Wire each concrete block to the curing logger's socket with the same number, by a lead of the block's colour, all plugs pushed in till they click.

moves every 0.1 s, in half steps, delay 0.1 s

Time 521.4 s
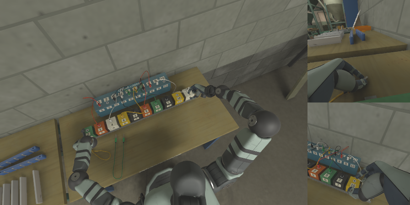C563 R543712369444582486476500597016t512519604i513559605m505536562r492534556e586636294 L349778316459574553579500562000t514467604i514454605m505463559r492466553e398709252

L486498471t500487495i502512495r500500498
L490498472t500488496i500511496m500500497r500500498
L494498478t500492498i499506498r500500498
L495500485t501493498i501505498m500500498r500500498
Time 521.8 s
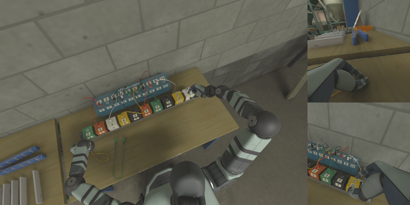C563 R543712369444582486476500597016t512519604i513559605m505536562r492534556e586636294 L347778311459574553579500562000t513467605i513453605m505463556r492466550e396708247

L499500491i501506498m500499498r500499498
hold
Lm500500499
Lr500499499
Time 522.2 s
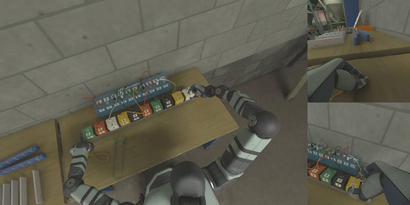C563 R543712369444582486476500597016t512519604i513559605m505536562r492534556e586636294 L347778310459574553579500562000t514467605i514453606m506463554r492465548e395707246

Lt500494498i501506498r500499500
L501498498t500498499i500502499r499500500
L501496498t500501500i500499500m500499500r500501501
L501498498r500501500
L501496498t500501500i500499500
L507484492500496500500t500501500i500499500
